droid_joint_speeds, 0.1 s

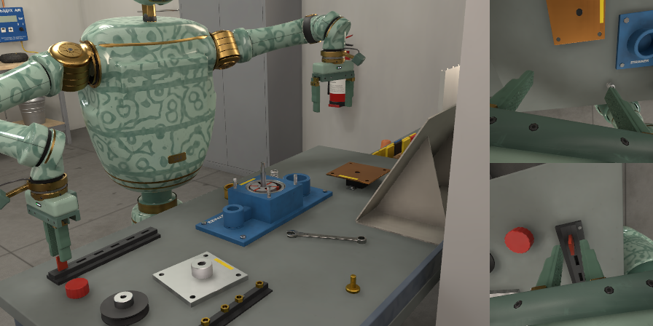R joints 63 72 -65 97 -132 100 72, 446 -441 54, 0 0 -100, -98 -19 0, 26. L joints 124 71 -110 113 136 -112 68, 420 362 212, 0 0 -100, -17 -99 0, 103. Torso joints 331. Base. Camera 1332 -673 491, -75 58 -31, 62 78 -4

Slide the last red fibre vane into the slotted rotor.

[-0.01, 0.00, 0.00, 0.01, 0.00, 0.00, 0.02, 1.00, 0.00, 0.00, 0.00, 0.00, 0.00, 0.00, 0.00, 0.06, 0.000, 0.000, 0.000, 0.00]
